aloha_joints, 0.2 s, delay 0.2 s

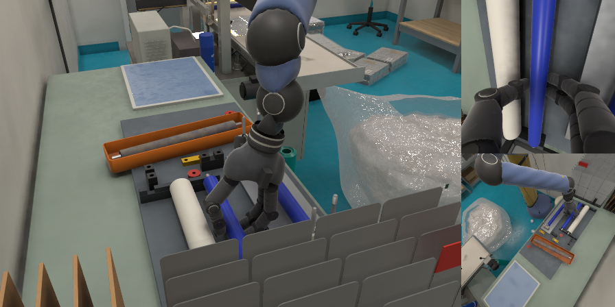R joints 84 61 -115 104 -48 -25 -42, 739 -455 905, 31 -5 -95, -93 16 -32, 28, tips 0 -26 177, 15 25 179, -15 25 179. Torso joints 904. Base. Camera 1008 55 1442, -39 -74 -54, -88 47 -2
[1.463, 1.061, -2.012, 1.822, -0.839, -0.428, -0.741, 0.19, 0.000, -0.026, 0.177, 0.015, 0.025, 0.179, -0.015, 0.025, 0.179, 0.904, 0.000, 0.000, 0.000]

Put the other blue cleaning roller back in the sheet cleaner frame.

[1.471, 1.067, -2.008, 1.831, -0.850, -0.428, -0.737, 0.07, 0.000, -0.003, 0.167, 0.015, 0.007, 0.171, -0.015, 0.007, 0.171, 0.904, 0.000, 0.000, 0.000]
